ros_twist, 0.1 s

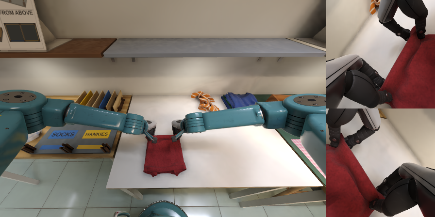R 463 -75 815, -12 -4 -99, 93 34 -13, 3, tips 16 34 125, 22 52 126, 4 52 126. L 458 65 816, -11 4 -99, -93 34 12, 3, tips 16 -32 125, 22 -51 126, 2 -50 126. Base. Head 0 46. Camera 159 0 1339, 70 0 -72, 0 -100 0

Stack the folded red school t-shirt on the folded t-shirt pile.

right_twist: {linear: {x: -0.020, y: -0.002, z: 0.109}, angular: {x: 0.09, y: -0.23, z: 0.00}}
right_gripper: {position: 0.000}
right_thumb: {thumb_x: 0.000, thumb_y: 0.000, thumb_z: 0.000}
right_index: {index_x: 0.000, index_y: 0.000, index_z: 0.000}
right_middle: {middle_x: 0.000, middle_y: 0.000, middle_z: 0.000}
left_twist: {linear: {x: -0.016, y: 0.001, z: 0.105}, angular: {x: -0.07, y: -0.23, z: 0.00}}
left_gripper: {position: 0.000}
left_thumb: {thumb_x: 0.000, thumb_y: 0.000, thumb_z: 0.000}
left_index: {index_x: 0.000, index_y: 0.000, index_z: 0.000}
left_middle: {middle_x: 0.000, middle_y: 0.000, middle_z: 0.000}
cmd_vel: {linear: {x: 0.000, y: 0.000}, angular: {z: 0.00}}
head: {pan: 0.00, tilt: 0.00}
